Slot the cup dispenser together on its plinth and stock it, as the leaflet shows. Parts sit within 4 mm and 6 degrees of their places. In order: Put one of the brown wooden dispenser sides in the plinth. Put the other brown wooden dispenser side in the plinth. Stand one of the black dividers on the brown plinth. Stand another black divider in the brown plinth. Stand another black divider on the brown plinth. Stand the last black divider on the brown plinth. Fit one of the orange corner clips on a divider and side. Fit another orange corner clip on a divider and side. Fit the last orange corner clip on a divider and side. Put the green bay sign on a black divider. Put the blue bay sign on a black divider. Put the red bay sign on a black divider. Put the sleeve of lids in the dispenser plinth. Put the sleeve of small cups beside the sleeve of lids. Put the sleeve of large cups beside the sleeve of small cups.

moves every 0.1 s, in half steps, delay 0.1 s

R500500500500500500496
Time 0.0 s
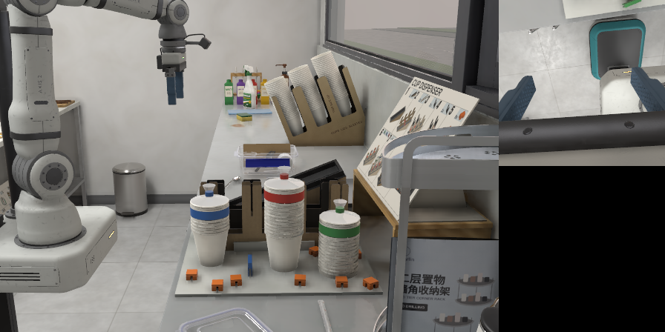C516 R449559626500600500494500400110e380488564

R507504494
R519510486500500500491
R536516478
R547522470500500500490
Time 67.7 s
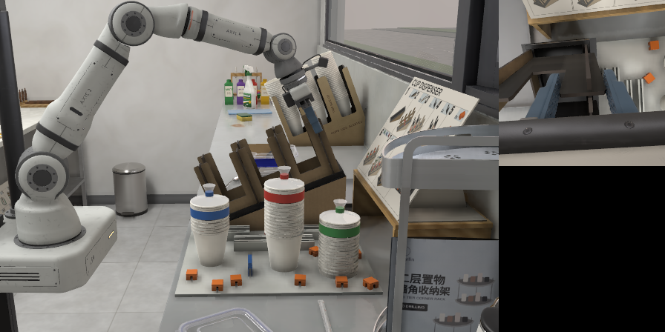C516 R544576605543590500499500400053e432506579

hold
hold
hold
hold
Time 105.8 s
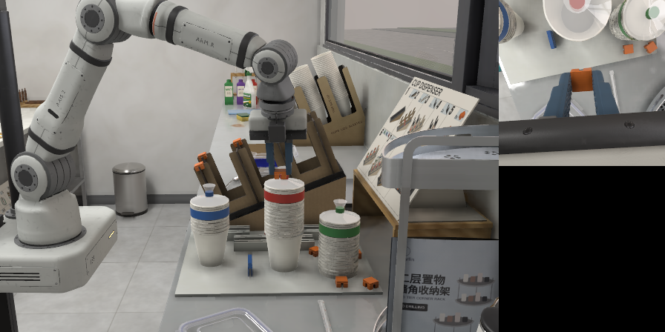C516 R513579524507598520599496487023e426502543

R467458593500496490500
R466474599502496489500
R467482603501496487500
R467490603501496487500
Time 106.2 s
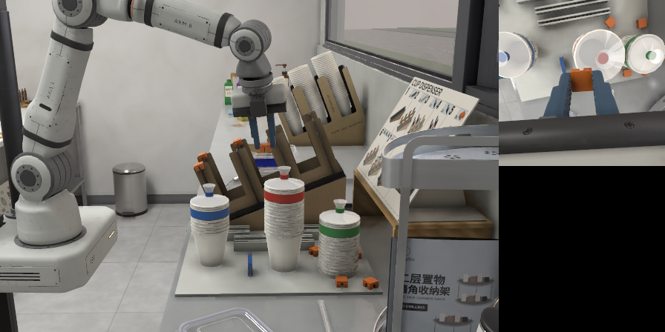C516 R506571544514597520599488490023e411494553

R467496603499494488500
R467504603499494488500
R467510603499496488500
R467518601502496489500
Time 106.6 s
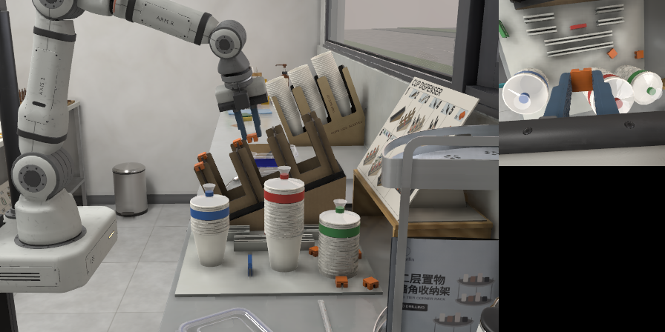C516 R499571566523595520597478493023e398490560

R468524601502496489500
R468528599499496488500
R468530599499496488500
R471528592500496490500
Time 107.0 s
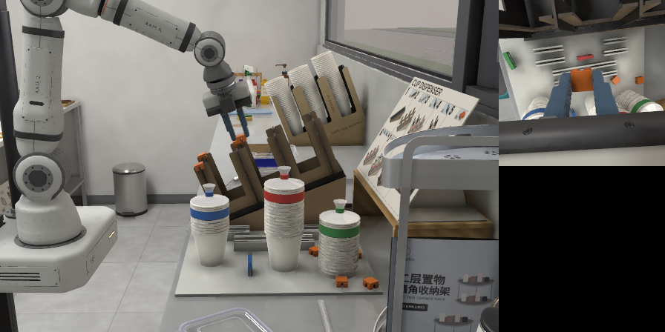C516 R492577587530593520595470496023e389489563

R475526583500496490500
R482520561
R488512537501498496500
R495504515
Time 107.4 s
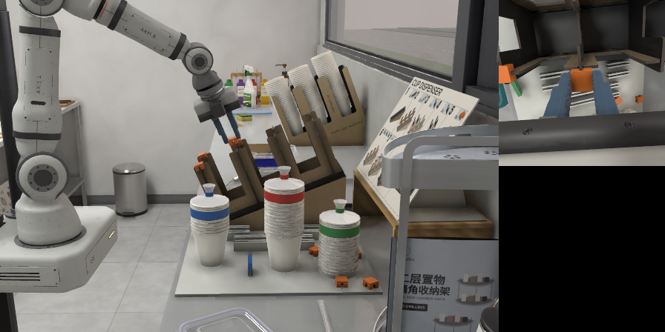C516 R488581603535591520593464498023e387488564

hold
R500500500
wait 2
R503508497
R507516494
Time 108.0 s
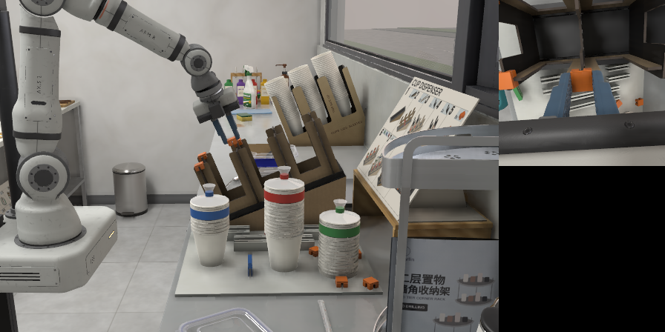C516 R487582604536591521593464499023e387488565

R509518496
R506516501
R505512503
R503510503
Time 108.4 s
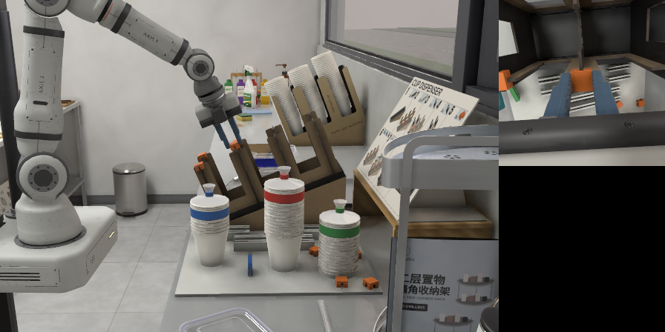C516 R489585604536591521593464499023e389489565

R505510503
R504510501
hold
R500502500
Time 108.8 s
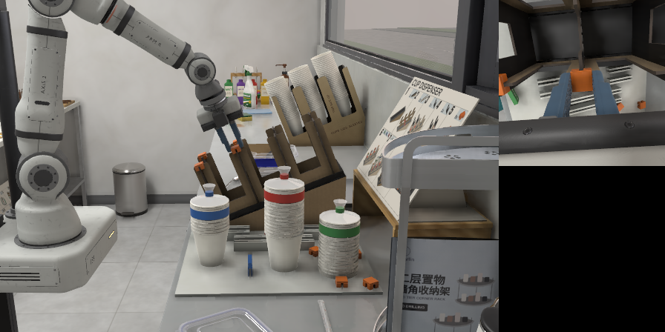C516 R490587604536591521593464499023e391489566

hold
R500500500
hold
R502502498
R502504500500500500510
hold
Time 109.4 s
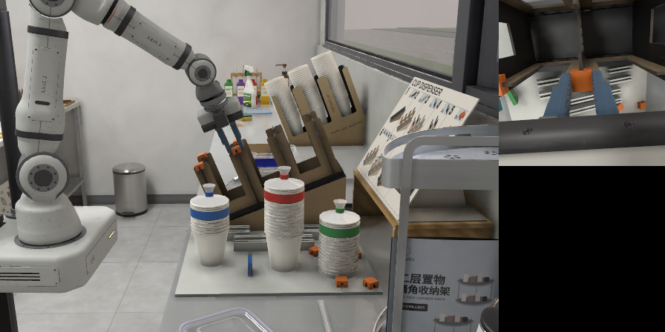C516 R490588604536591521593464499023e392489566

R500500500
hold
hold
hold
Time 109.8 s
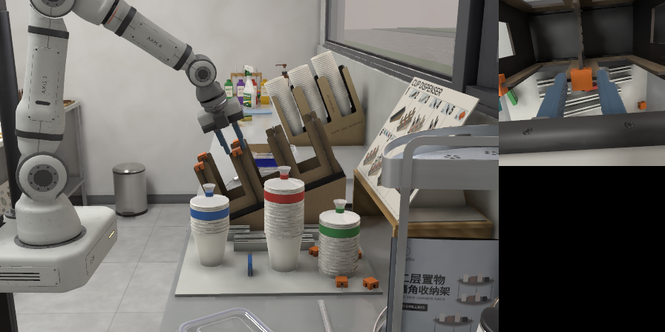C516 R490588604536591521593464499033e392489566

R495488497
R492476491
R498462472
R510456451500500502500
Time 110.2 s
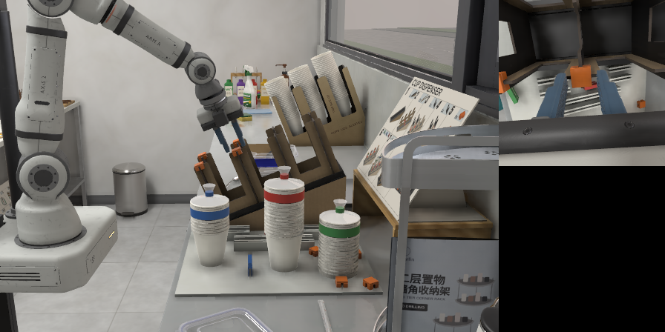C516 R489586603536591521593464499033e390489566

R528464429501502506500
R543476415504502507503
R552482411504502507500
R554484409501502506500
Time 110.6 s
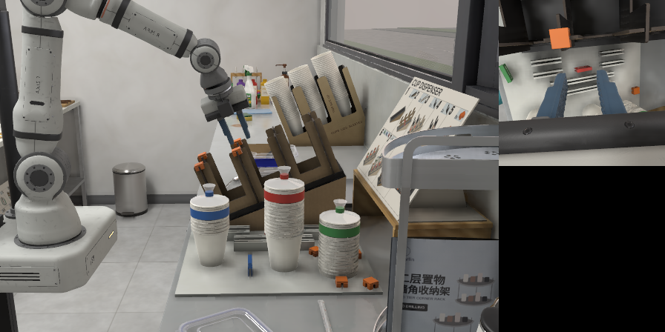C516 R494579589533592522594467497033e390489564

R554484409501502506500
R554486409501502506500
R554490409501502506500
R552494409501502506500
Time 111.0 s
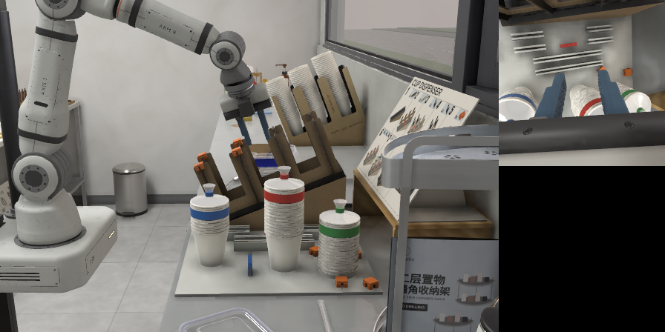C516 R506575570529593524596471496036e401491561

R552498409502502508500
R554502409502502508500
R554508409501502506500
R552512409501502506500
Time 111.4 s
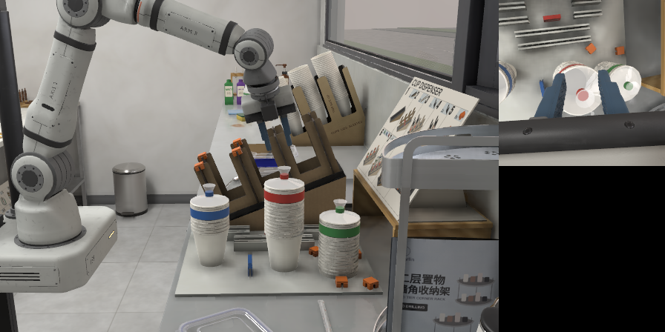C516 R517575551524594525597477494036e415495554

R552516409501502506500
R552520409501502506500
R552526411501502506500
R551532415501502506500
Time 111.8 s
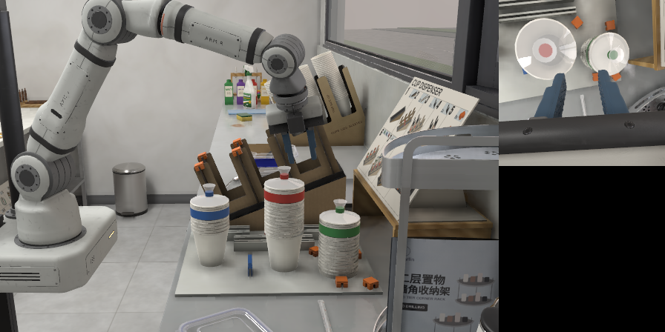C516 R528578531520595526598482493036e430504545

R550544420502502508500
R548556426502504508500
R545574443502504508500
R538586459502502508500
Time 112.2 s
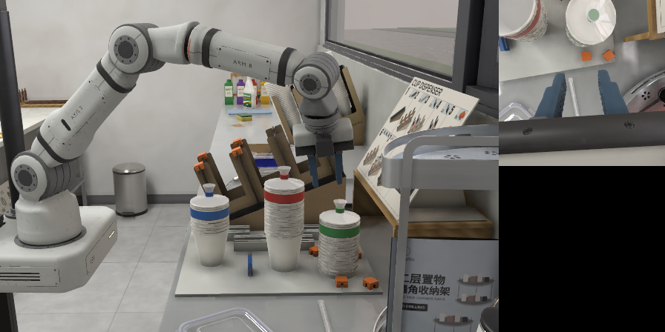C516 R538587514514595527599488491036e445519534

R529596482504502507500
R520602500504502507500
R512602518501502506500
R508600527501502506500
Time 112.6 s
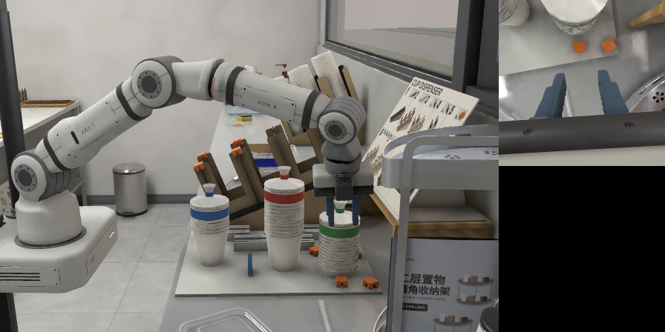C516 R545607509509595530599494489036e456535528

R504594530501502506500
R502584526501502506500
R500560520501502504500
R499536513
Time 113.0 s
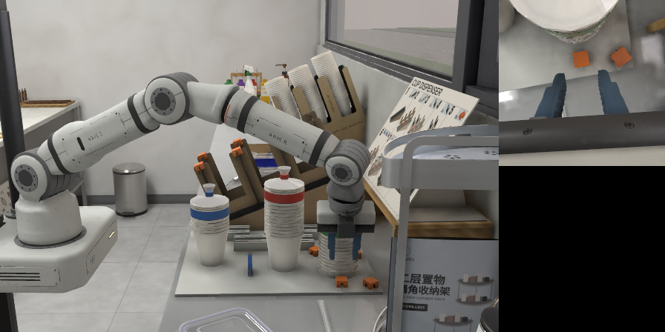C516 R546627514505595530599499488036e461542529

R499516504
hold
hold
R500498500
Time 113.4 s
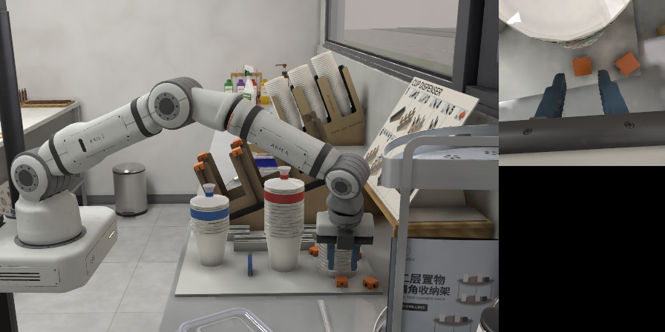C516 R546632516504595531599500487036e462544530

hold
hold
R501510504
R499520506500502500500
R500530510
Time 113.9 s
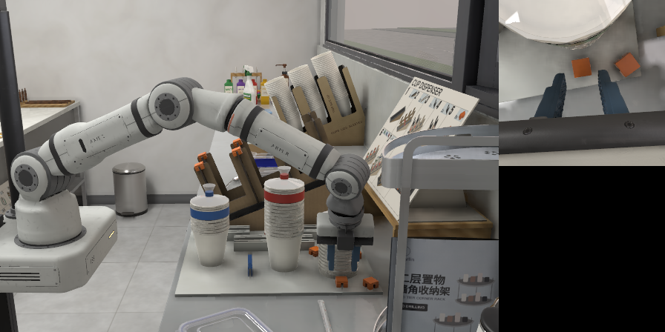C516 R546633517504595531599500487036e462544530

R502534510500504500500
R502534510
R502526508
R499514506
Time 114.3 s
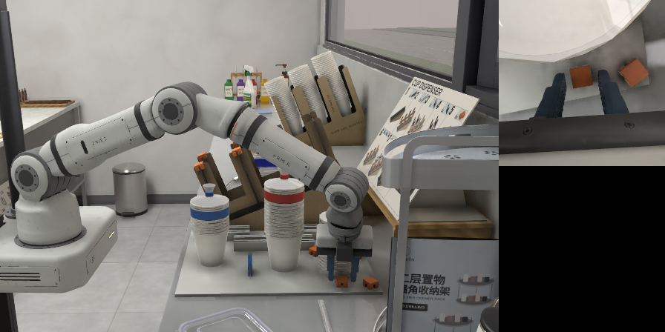C516 R547640518505595530599500485036e464547531

hold
R500498500500502500500
R500498500500502500464
hold
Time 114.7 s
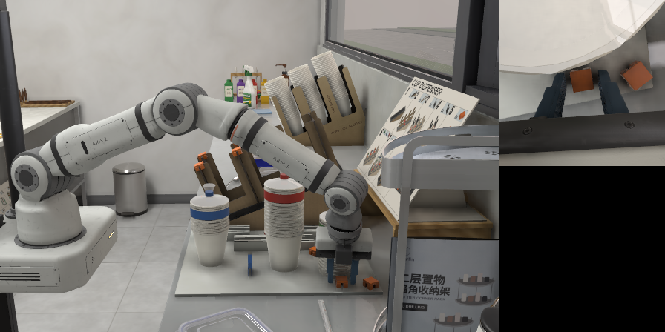C516 R546641519505595530599500484036e464547531

hold
hold
hold
hold
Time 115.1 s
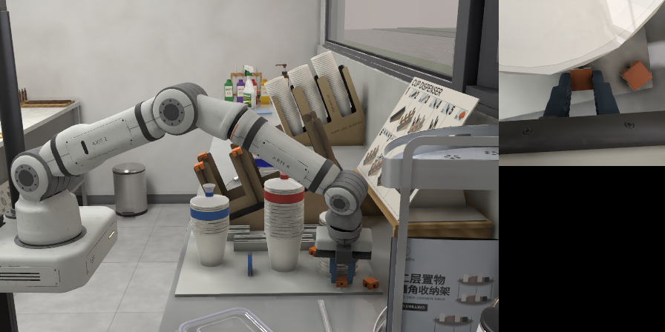C516 R546641519505595530599500484023e464547531

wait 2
R499488496
R498472492
R492446490
R485424487
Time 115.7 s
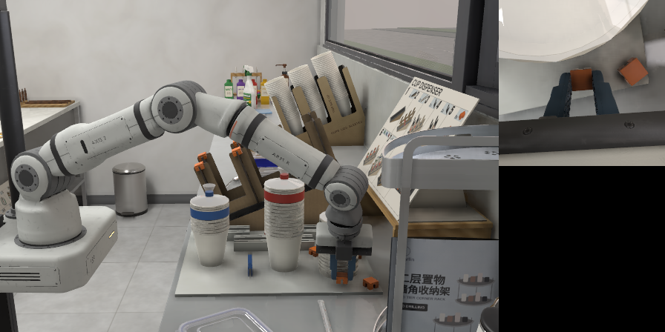C516 R546638518505595530599500484023e463546531

R480406484
R478400484
R478396492
R478396503500498500500
